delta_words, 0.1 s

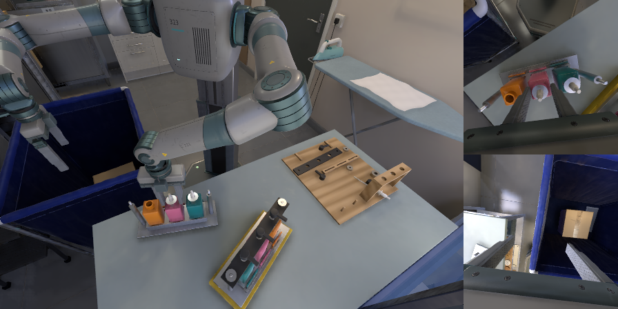R -597 560 504, 0 100 0, -46 0 89, 128. L -199 644 369, 0 100 0, 100 0 9, 49. Base. Camera 789, 1 74 67, 100 -1 0

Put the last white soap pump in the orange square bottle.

R right 0 tipaway 0 L left 1 up 7 tipaway 0 B500500500
